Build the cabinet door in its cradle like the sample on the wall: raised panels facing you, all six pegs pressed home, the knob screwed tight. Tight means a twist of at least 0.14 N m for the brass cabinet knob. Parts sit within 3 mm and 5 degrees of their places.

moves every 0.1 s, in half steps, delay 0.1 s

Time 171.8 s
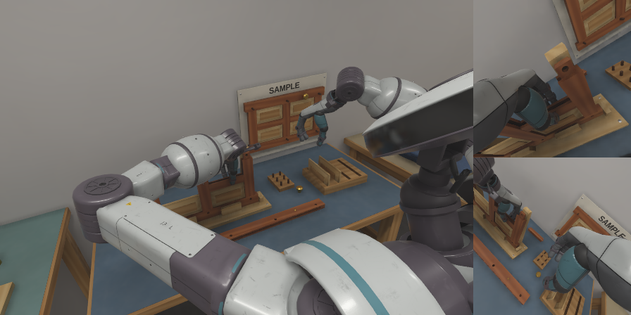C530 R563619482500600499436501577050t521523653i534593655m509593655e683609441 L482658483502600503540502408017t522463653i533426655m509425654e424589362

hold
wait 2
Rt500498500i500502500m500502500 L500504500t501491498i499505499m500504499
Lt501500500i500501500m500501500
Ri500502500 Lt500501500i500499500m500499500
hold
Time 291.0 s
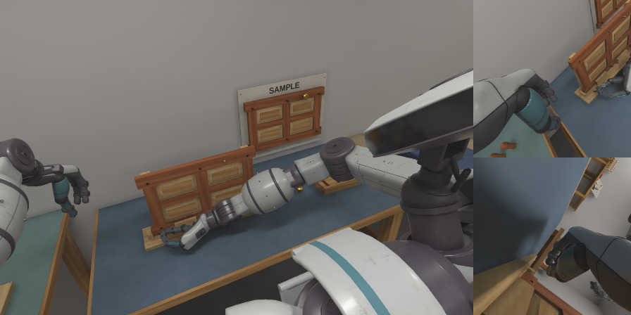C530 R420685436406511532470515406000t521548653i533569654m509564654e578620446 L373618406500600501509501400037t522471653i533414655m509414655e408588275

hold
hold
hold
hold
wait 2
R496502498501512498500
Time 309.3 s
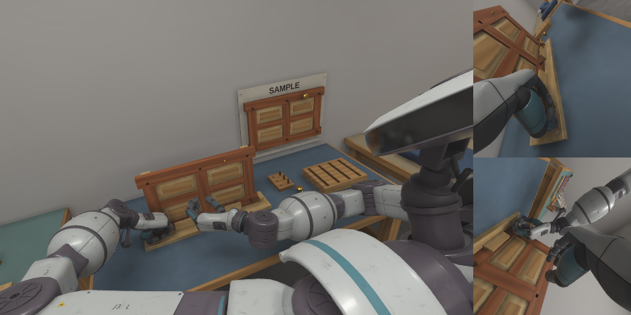C530 R460644428461501592408500461019t521538653i534578655m510579655e605657438 L409694440489597523419504442000t524456633i527431635m509446585e407605311

L500474500
L501446498
L501428494500502500500e496470480
L505424485500504500500e496468478
L512408477500508500500e496466469
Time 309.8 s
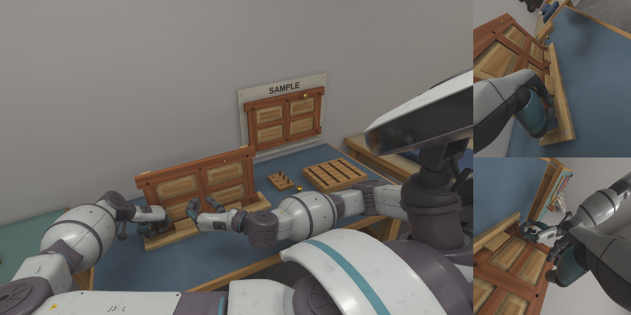C530 R460644428461501592408500461019t521538653i534578655m510579655e605657438 L410683439489597523419504442000t524456633i527431635m509446585e406602308

L516394468498512499500e496468462
L517382462498514499500e498468459
L519376458498514499500i500503499e498468463
L520372456498514499500e500468464
L519378462498514499500t501497499m500500499e500474478
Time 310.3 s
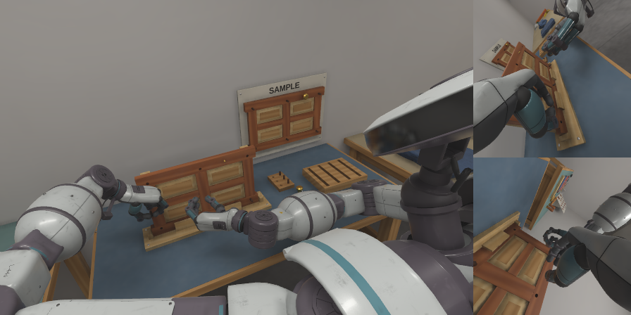C530 R460645428461501592408500461019t521538653i534578655m510579655e605657438 L414654430491597524413504451000t524456633i527431635m509446585e406593298

L509390496498516499500t501496498i501504498m500499498e501474512
L501422530498516499500m500499497e501480552
L494458557498512499500e503486571
L487492565498506499500e504492572
L486512555e504498563
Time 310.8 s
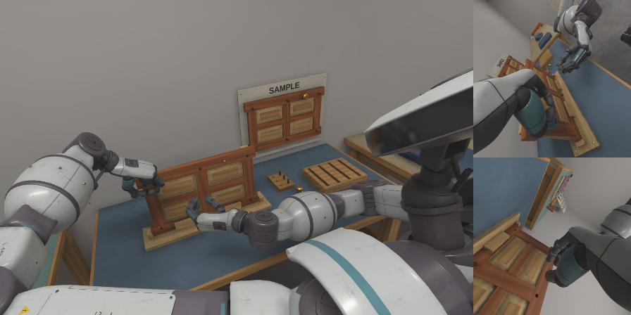C530 R461644428461501592408500461019t521538653i534578655m510579655e605657438 L415633434494597525408504462000t524456633i528431635m509445582e406588303

L487512540
L493508519502500501500t500497499i500503499
L497502505m500501501
Lm500501502
Lm500501503
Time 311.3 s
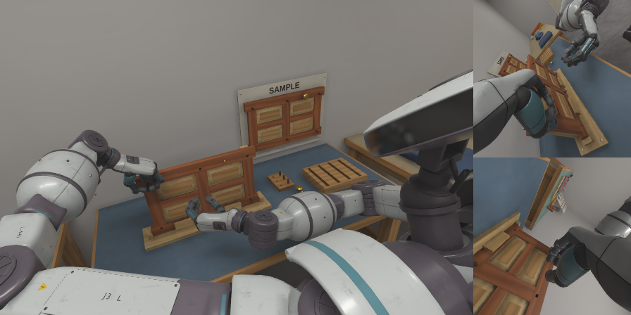C530 R460644428461501592408500461019t521538653i534578655m510579655e605657438 L413635441494597525408504462000t524456633i527431636m509445582e407588312

Lm500500502
hold
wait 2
R507488517
R514476534
R520468546e531464522
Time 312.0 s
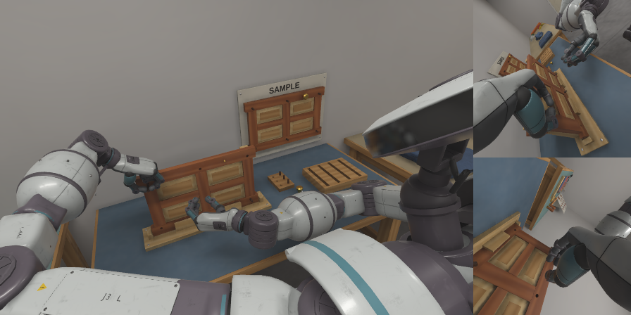C530 R461644429461501592408500461019t521538653i534578655m510579655e606657439 L413636441494597525408504462000t524456633i527431636m509446585e407588312

R519470543
R515472537
R512482526
R506490514
hold
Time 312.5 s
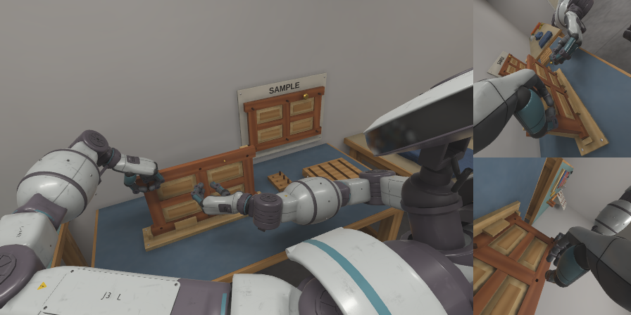C530 R465637439461501592408500461019t521538653i534578655m510579655e612650443 L413636441494597525408504462000t524456633i527431636m509446585e407588312

hold
hold
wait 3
L499500506498496499500
L497500510495490497500
L498502513495488497500
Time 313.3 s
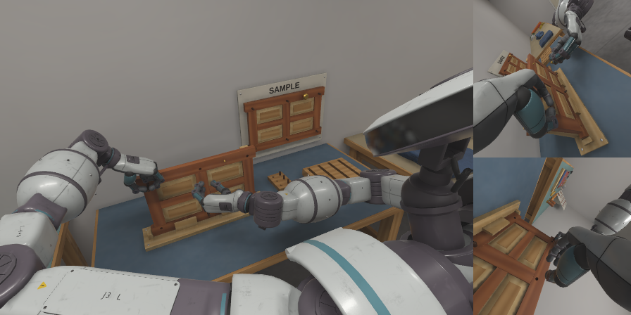C530 R465636440461501592408500461019t521538653i534578655m510579655e613649444 L413635442494597524408504460000t524456633i527431636m509446585e407588313

L497502510494490499500
L497502505496494500500
hold
hold
hold
hold
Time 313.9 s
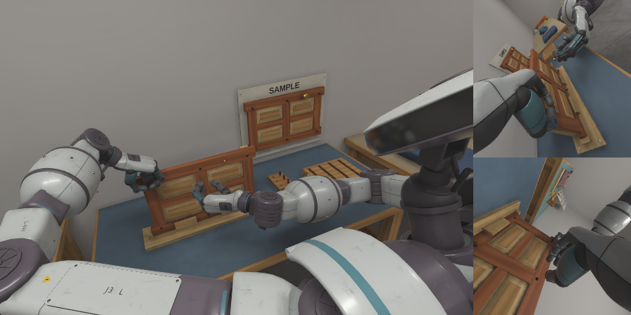C530 R465636440461501592408500461019t521538653i534578655m510579655e613649443 L412636443494598520411504455000t524456633i527431636m509446585e407587315

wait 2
L498500504502498501500
L497500505504496500500
L496500507
L496500507
L498500508
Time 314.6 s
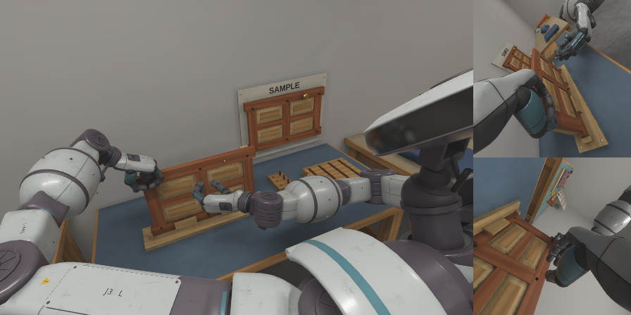C530 R465636440461501592408500461019t521538653i534578655m510579655e613649443 L412636445494597522412505453000t524456633i527431636m509446585e407587314

L498502508
L498500508
L496500509
hold
Lt502497499i501503498
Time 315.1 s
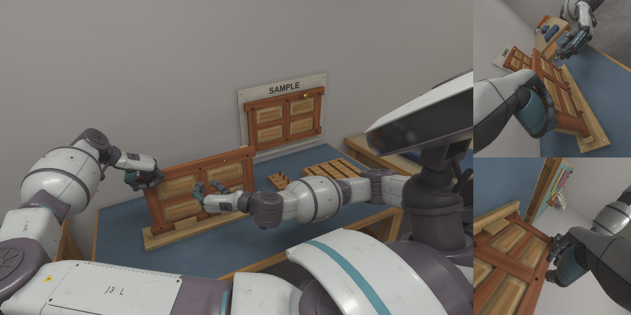C530 R465636440461501592408500461019t521538653i534578655m510579655e613649443 L411636446494597522411505454000t524456633i527431636m508446584e407588316

Li501504497m500499499
Lm500499498
Lt501496499
Lm501500498
L496502507
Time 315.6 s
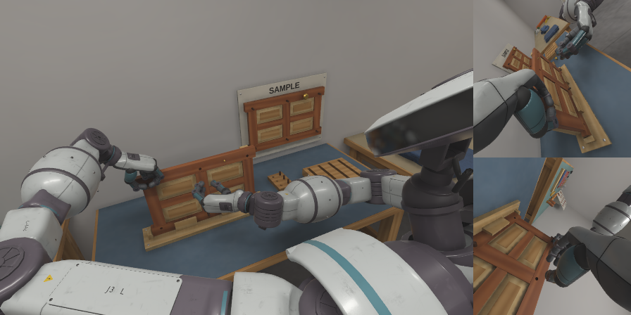C530 R465636440461501592408500461019t521538653i534578655m510579655e613649443 L411636446493597523411505454000t524456634i528432635m508445582e407588316

hold
hold
L496504504501498494500
L495504502503498486500
L493504501506498479500
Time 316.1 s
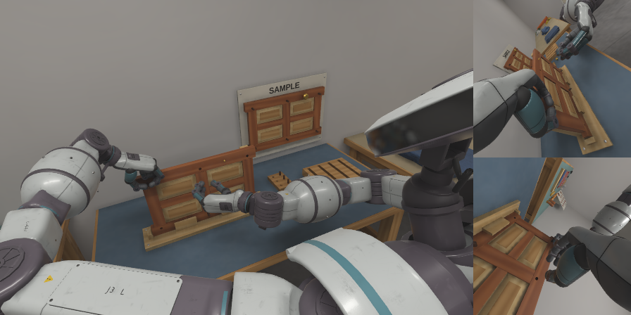C530 R466636440461501592408500461019t521538653i534578655m510579655e613649443 L412636446496597524411507455000t525456634i528432635m509445581e407588316

R497500501 L494502499509498473500
L494502499510498471500
L493502501510498471500
L495502502510500471500e500518500
L497502501511500474500i500503499
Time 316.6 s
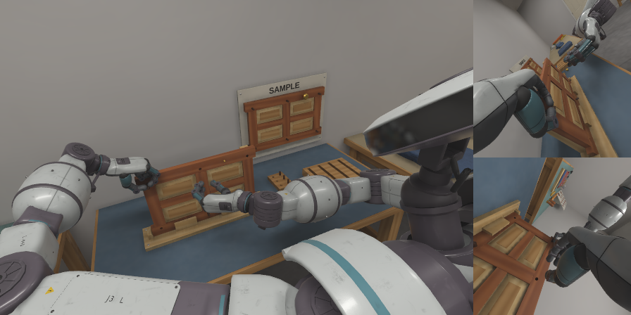C530 R465636440461501592408500461019t521538653i534578655m510579655e613649444 L411636446517593532416531455000t524456634i528432635m509445581e407594314

L499502502508500479500
L499502502504500487500t501496498
L498500504504500493500t500497498e501520503
L497500505i500501500m500500501e501520507
Lt499498499
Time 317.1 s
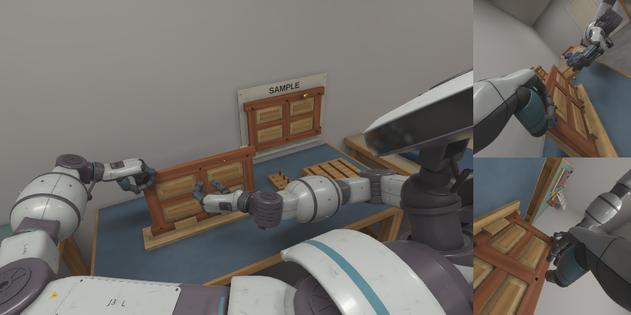C530 R465636440461501592408500461019t521538653i534578655m510579655e612649444 L411636447529588537421544457000t525453632i528434634m509445581e407598314

Li500502500
Lm500500499
hold
Lt500498499i500502499
Lt500499500i500501500m500500501
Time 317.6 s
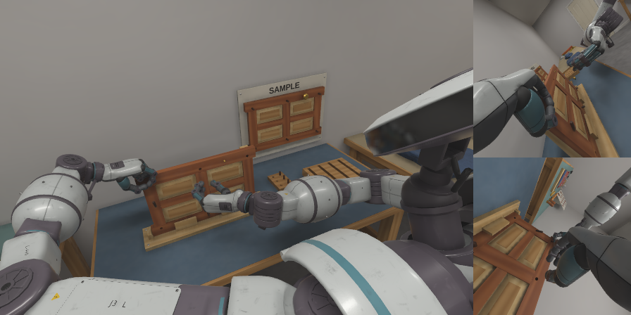C530 R465636440461501592408500461019t521538653i534578655m510579655e613649443 L411636447530588537421544457000t524452632i528435635m509445581e407599315

Lm500500502
Lm500500503
hold
Lm500500502
hold
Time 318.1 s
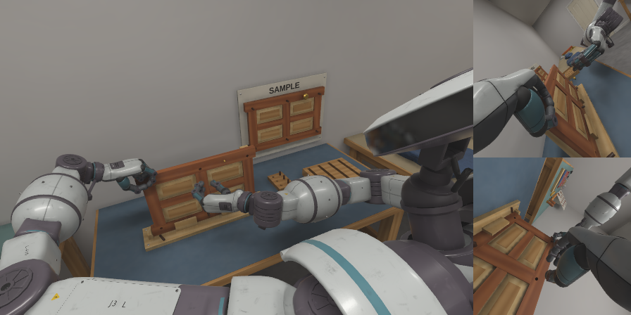C530 R465636440461501592408500461019t521538653i534578655m510579655e613649443 L411636447530588537421544457000t524453633i528435635m509445584e407599315

hold
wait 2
Lt500501500i500498500m500500502
Lt500506500i499491500m500502504
Lt500510502i498486500m499501505
Lt500509500m499501505
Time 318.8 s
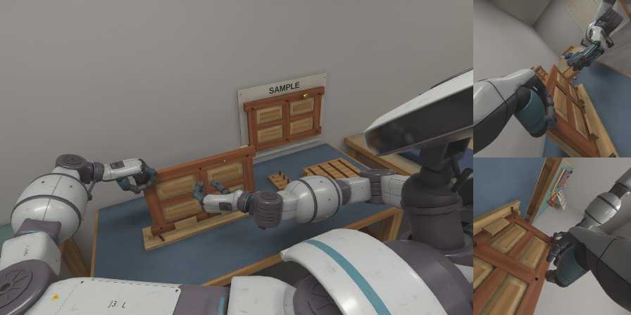C530 R465636440461501592408500461019t521538653i534578655m510579655e613649443 L411635447529588537421544457000t524454633i528432635m509446585e407599315

Lt500505500m500500505
Lm500499505
Li500499500m500499506
L501504503m499498506
L505502485m499498506
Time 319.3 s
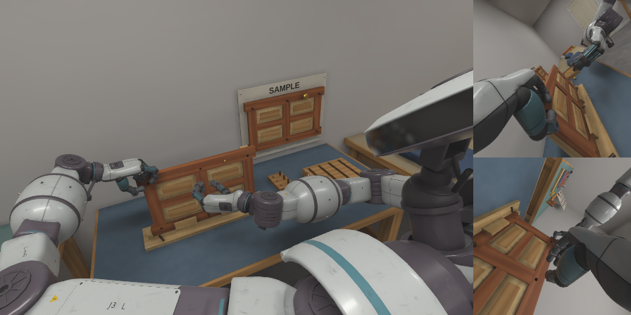C530 R465636440461501592408500461019t521538653i534578655m510579655e613649443 L411635447529588538421545457009t524463633i526421635m509447590e407599314

L511502465m499497505
L512514459498500504500m500499501
L509530464496498509500m501500498
L509564478492494516500
L506596492488490523500m500501498e499502479
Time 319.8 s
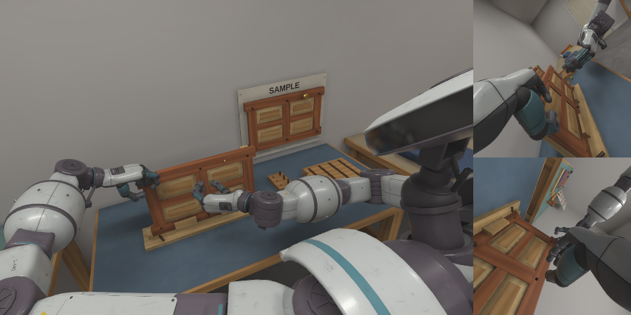C530 R465636440461501592408500461019t521538653i534578655m510579655e613649444 L413638440526589537420541456010t524463633i526420635m508445595e406600306

L507622499487490531500e499500493
L504628500487488534500e500504496
L504624500488488532500e500508504
L503612499489490526500
L500594504493494519500
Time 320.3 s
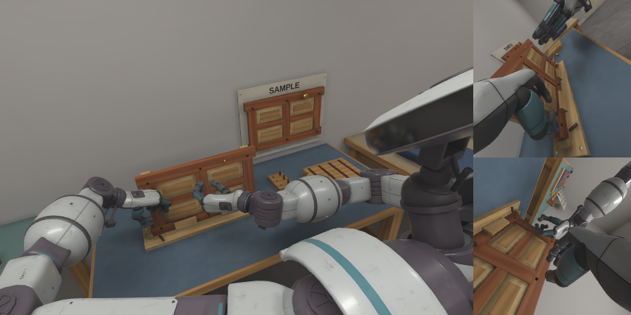C530 R465636440461501592408500461019t521538653i534578655m510579655e613649443 L413668438500596527418515445010t524463633i526420635m508446593e406601304

L498580508496496513500
L497560510
L496546507
L496524504
hold
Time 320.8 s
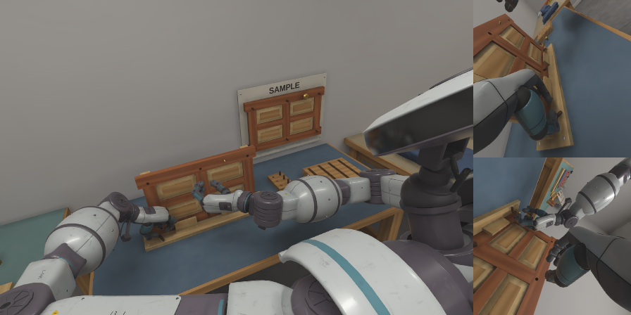C530 R465636440461501592408500461019t521538653i534578655m510579655e612649444 L412687439489597523419505442010t524463633i526420635m508446593e407606308

hold
hold
hold
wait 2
L497518505
L496538509e503508521
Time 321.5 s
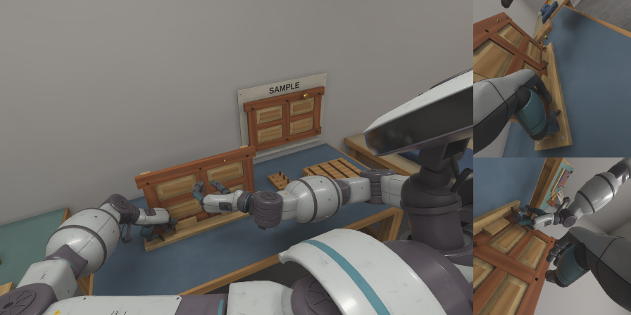C530 R465636440461501592408500461019t521538653i534578655m510579655e613649444 L412688440489597523419505442010t524463633i526420635m508446593e407606308

L495546511
L493538510
L497522505
L500508500
hold
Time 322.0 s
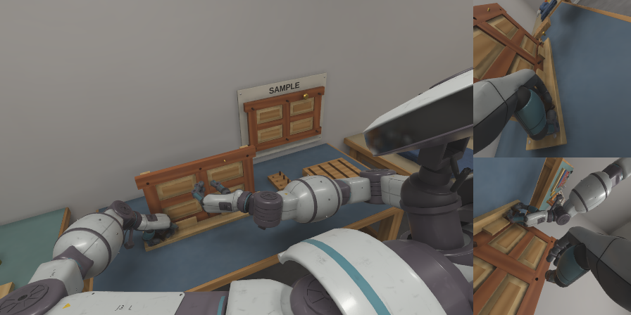C530 R465636440461501592408500461019t521538653i534578655m510579655e613649443 L411697442489597523418505442010t524463633i526420635m508446593e407609312

hold
hold
hold
L500502500
L500502500
hold
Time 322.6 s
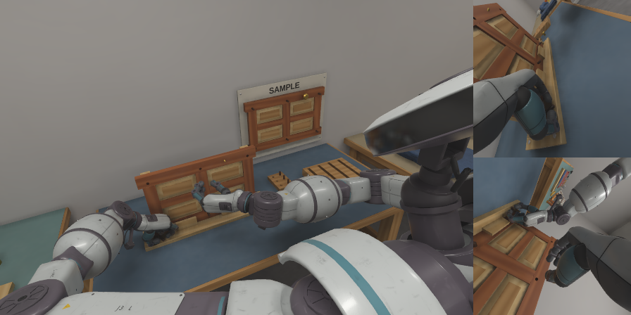C530 R465636440461501592408500461019t521538653i534578655m510579655e613649444 L411697442489597523419505442010t524463633i526420635m508446593e407609312

hold
Lt500497500i500503500
Lt500496500i500505500
Lt500496500
Lt500497500i500505500
Lt500498500i501505500
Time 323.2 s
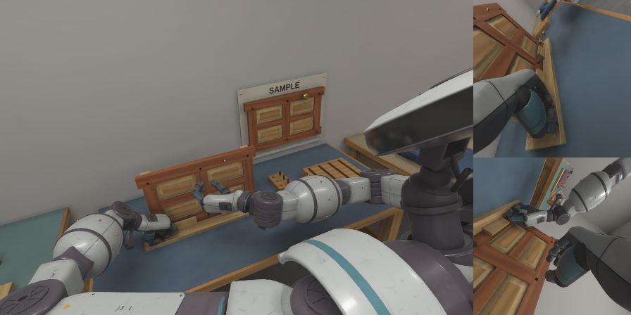C530 R465636440461501592408500461019t521538653i534578655m510579655e613649444 L411697442489597523419505442003t524459633i526425635m508446593e407609312

Lt500497500i501505500
L500502500t500497500i501505500
Lt500496500i500505500
Lt500496500i500505500
Lt500499499i500501499m500500499
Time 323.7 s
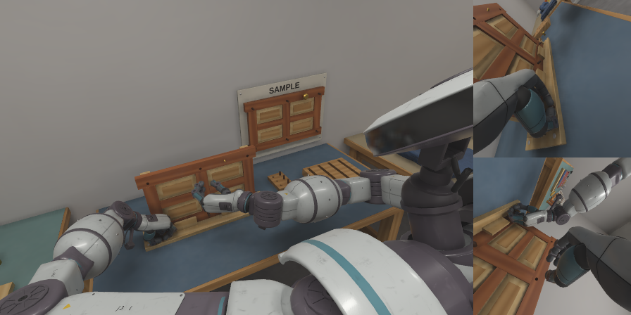C530 R465636440461501592408500461019t521538653i534578655m510579655e613649443 L411697442489597523419505442000t524456634i527431636m508446593e407609312

Lt501497498i501502498m500500496
hold
Lt501496498i501504498m500500496
Li500504499m500500496
hold
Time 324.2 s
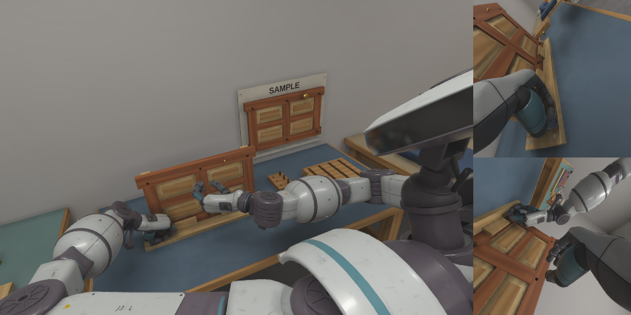C530 R465636440461501592408500461019t521538653i534578655m510579655e613649443 L411697442489597523419505442000t524455633i528431635m508446588e407609312

Lm500500496
L500500500
L500498500m500500496
L499494502t501497499m500499497
L499488502i501502499m500499499
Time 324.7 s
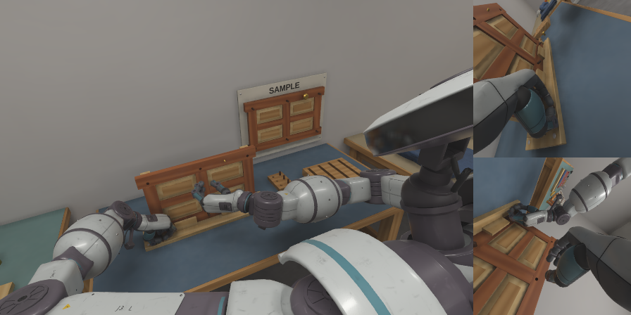C530 R465636440461501592408500461019t521538653i534578655m510579655e613649443 L411697442489597523419505442000t524455633i527431636m508446582e407609312

L500484500m500500502
L500484500t500498499
L500488500i500503498m500500502
hold
hold
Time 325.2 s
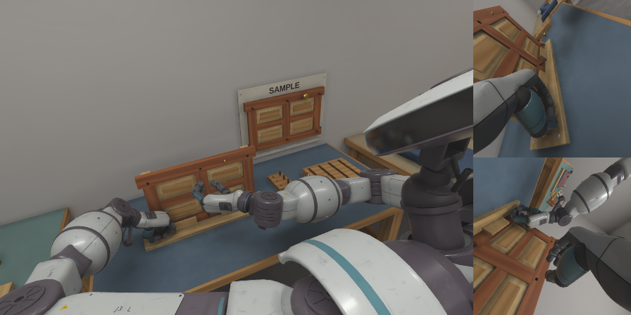C530 R465636440461501592408500461019t521538653i534578655m510579655e613649444 L411694442489597523419505442000t524455633i528431636m508445584e407608312

hold
hold
L500474500
L499450497
L493448483500502500500
L486470466500506500500
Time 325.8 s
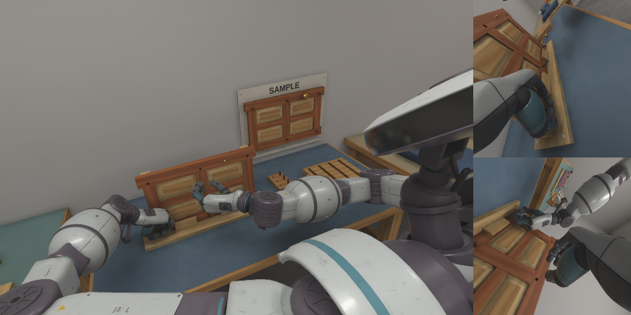C530 R465636440461501592408500461019t521538653i534578655m510579655e613649443 L411689442489597524419505442000t524456633i527431636m508445584e407607310

L479492456500510500500e496490467
L477506453500510500500e497492470
L476512450500510500500
L479512449500510500500
L477514448498510499500
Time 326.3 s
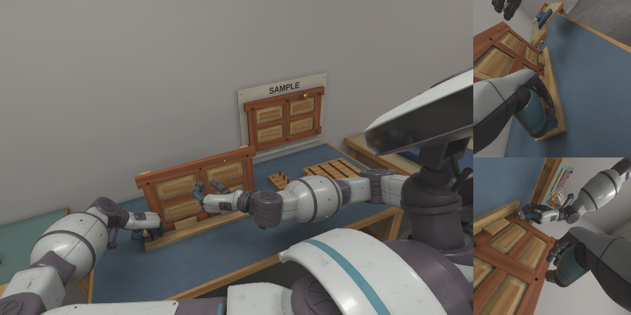C530 R465636440461501592408500461019t521538653i534578655m510579655e613649443 L406686431490596525414505448000t524456633i527431636m508445584e406605302

L477512448498510499500
L476512450500510500500
L478510451500510500500
L479512449499510502500
L478512451499510502500
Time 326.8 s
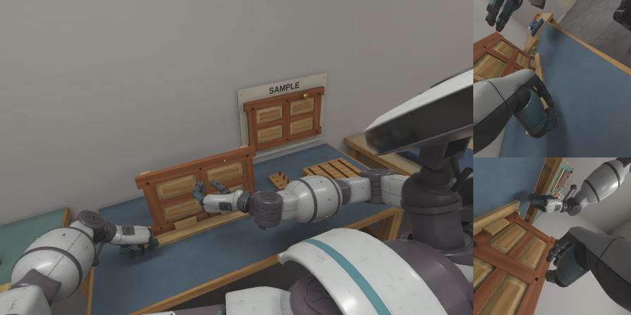C530 R465636440461501592408500461019t521538653i534578655m510579655e613649443 L400689418492596526410505456000t524456633i527431636m508445584e406605293

L479510456500508500500
L482510464498506499500
L490506479
L498502495500502500500
hold
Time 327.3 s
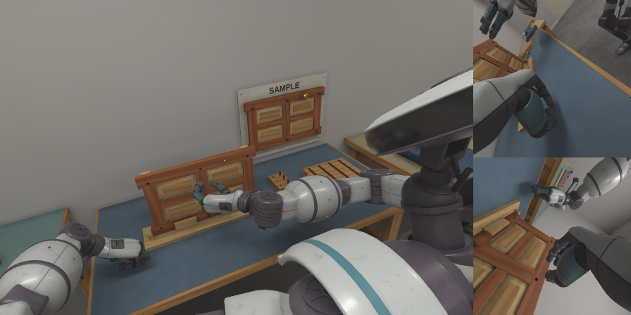C530 R465636440461501592408500461019t521538653i534578655m510579655e613649443 L396692407494596526408504462000t524456633i527431636m508445584e406605288

hold
hold
hold
L498520499
L500538500
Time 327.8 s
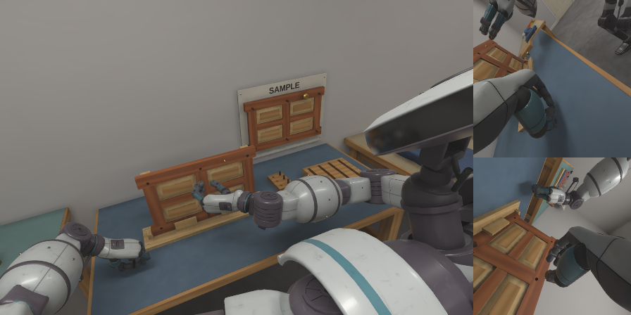C530 R465636440461501592408500461019t521538653i534578655m510579655e613649443 L396692408493596526407504462000t524456633i527431636m508445584e407605288

L500542500e499506515
L500530500
L500522500
L501524498
L500514500
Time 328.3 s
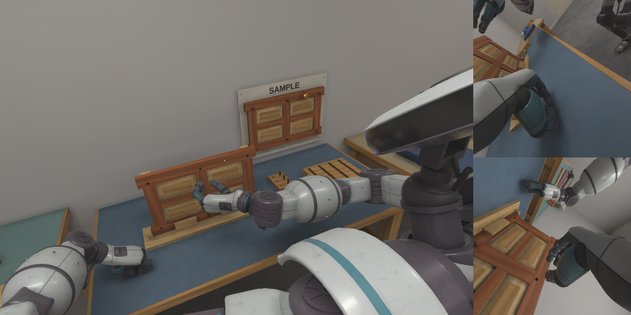C530 R465636440461501592408500461019t521538653i534578655m510579655e613649443 L396700408494596526407504462000t524456633i527431636m508445584e407607290

hold
hold
Lt500499500i500502499m500500501
Li500501500
Lt500501500i500499500m500500499
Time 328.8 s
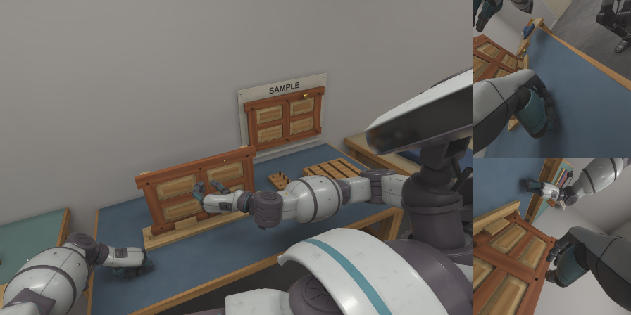C530 R465636440461501592408500461019t521538653i534578655m510579655e613649443 L396702408493596526407504462000t524456633i527431636m508445585e407607290

Lm500500499
Lt500501500i500499500
Lt500502500i500498500
Lt500504500i499497500
Lt500507500i499491500m500500503
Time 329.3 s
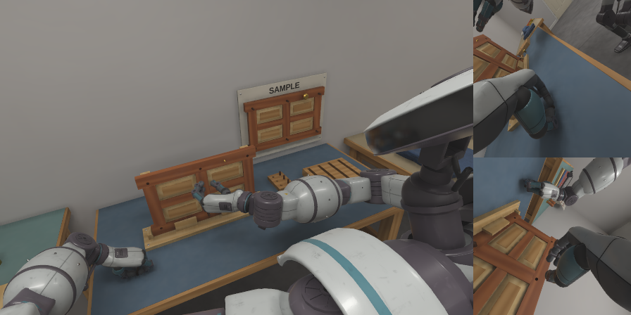C530 R465636440461501592408500461019t521538653i534578655m510579655e613649443 L396702408493596526407504462000t524458633i527429636m508445584e407607290

Li499491500m500502504
Lm500501506
Lt501501500m500500505
Lm500499504
hold
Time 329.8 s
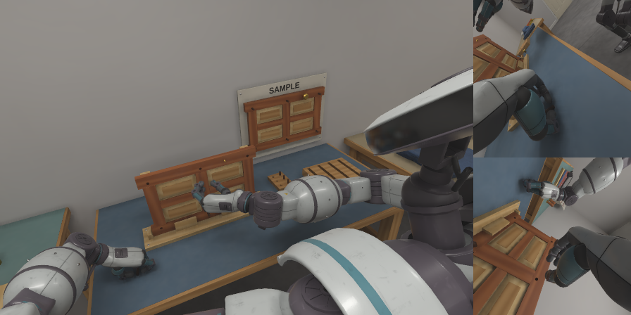C530 R465636440461501592408500461019t521538653i534578655m510579655e613649443 L396702408493596526407504462010t524464633i526420636m508446591e407607290

L500496500
L500492500m500500501
L500486500
L500482500
L500476500
L500474500
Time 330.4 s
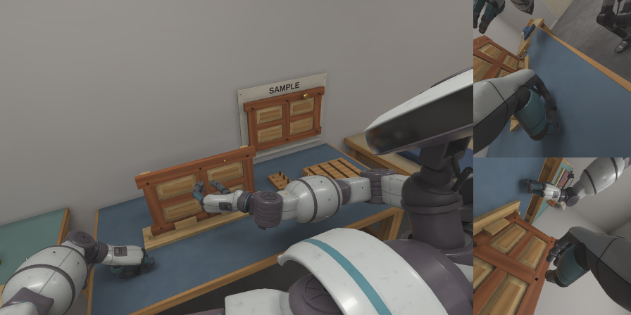C530 R465636440461501592408500461019t521538653i534578655m510579655e613649443 L396699408493596526407504462010t524464633i526420636m508446593e407607290

L500472500
L500474500
L500482500
hold
hold
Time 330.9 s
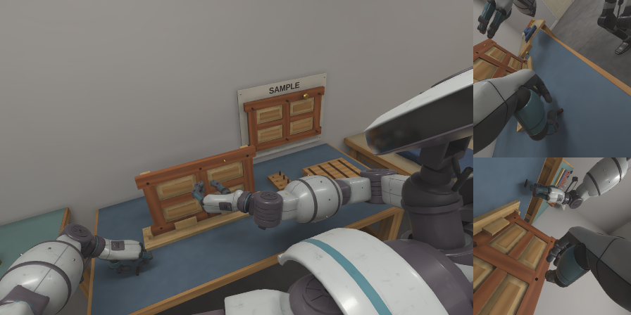C530 R465636440461501592408500461019t521538653i534578655m510579655e613649443 L396693408493596526407504462010t524464633i526420636m508446593e407605288

hold
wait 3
L500494500499486497500
L500486500500472496500
L501478498502458496500
L501474498503450495500
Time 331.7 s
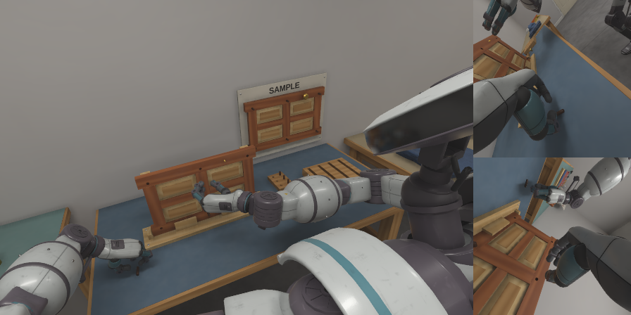C530 R465636440461501592408500461019t521538653i534578655m510579655e613649443 L396691408493597525412505454010t524464633i526420636m508446593e407604285

L499470497502444492500
L498470499502440492500
L500470500504440493500
L500470500503442495500
L498472499503446495500
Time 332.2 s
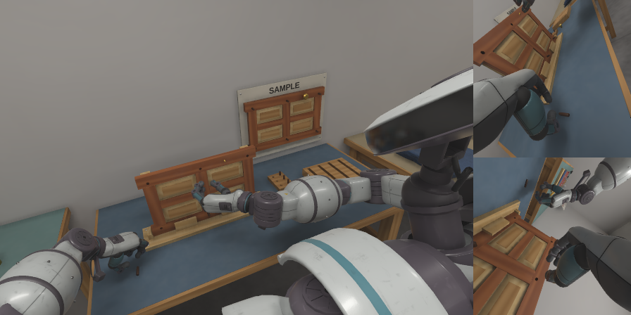C530 R465636440461501592408500461019t521538653i534578655m510579655e613649443 L395684407487597521445510417010t524464633i526420636m508446593e408600272

L500474500503448495500
L498476499503450495500
L498476499503452495500
L498476499503452495500
L498478499501450494500
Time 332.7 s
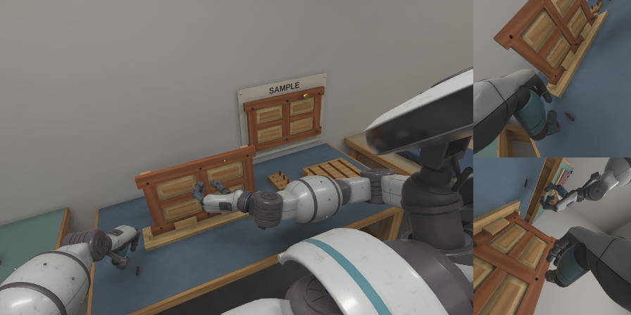C530 R465636440461501592408500461019t521538653i534578655m510579655e613649443 L395677407485598516487514402010t524464633i526420636m508446593e410597265

L499482502501448494500
L497488501503448495500
L499494502502454496500
L497498501502462496500
L499502502502466496500
